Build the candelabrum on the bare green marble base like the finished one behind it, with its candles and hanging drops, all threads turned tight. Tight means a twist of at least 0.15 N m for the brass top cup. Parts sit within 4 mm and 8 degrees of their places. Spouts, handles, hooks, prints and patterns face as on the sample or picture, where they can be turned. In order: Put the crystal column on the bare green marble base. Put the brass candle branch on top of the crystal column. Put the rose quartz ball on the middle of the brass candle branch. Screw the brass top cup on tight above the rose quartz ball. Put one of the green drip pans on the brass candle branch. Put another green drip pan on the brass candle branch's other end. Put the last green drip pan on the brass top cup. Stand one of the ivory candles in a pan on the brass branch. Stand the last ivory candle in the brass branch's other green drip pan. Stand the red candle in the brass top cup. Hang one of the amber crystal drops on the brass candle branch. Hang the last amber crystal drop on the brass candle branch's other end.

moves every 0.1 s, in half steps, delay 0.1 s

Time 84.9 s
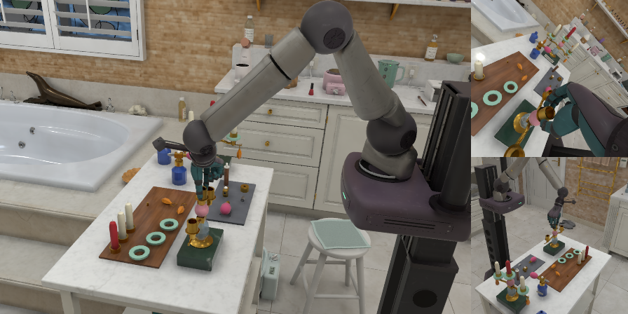C526 R483641489501600500509500600026t515524625i524565625m506565625r490541566l479539560e545526454

R504500501500526500500t502517496i499489498r500500497l501500497
R504500501500540500500t502518495i499489497m500492496
R504498501500550500500t502519495m499491497r500500497l501501497
R504498501500554500500t503520494i498489496m499490496r500500497
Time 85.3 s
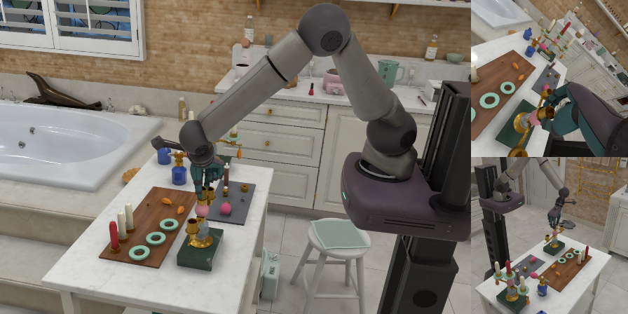C526 R483641489500600500520500598021t514527624i524562626m507565625r490541563l479539557e544528454

R504498501500556500500t505522493i497488496m499489496l500500498
R504498503500556500500t505519494i497489496m500491496r500500497l500500498
R504498503498556500500t507522493i497489496m500489496l500500498
R506498501498552500500t509524492i497487495m499488495r500501497l500501498
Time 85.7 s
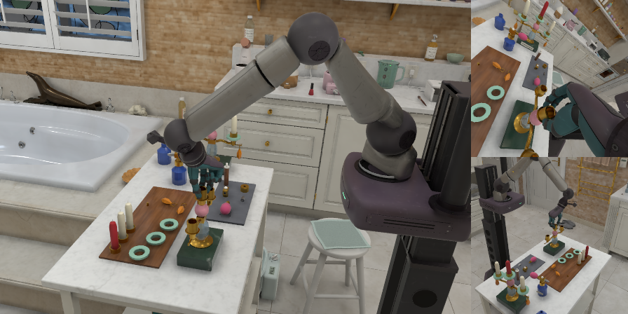C526 R483641489500600501553499585020t510528624i525562625m506564625r490540560l479540554e538534455

R504498501498544500500t511525491i497487495m499487494l500501498
R506498501500530500500t513525491r500501498
Rr500501498l500501499
R504498501500508500500
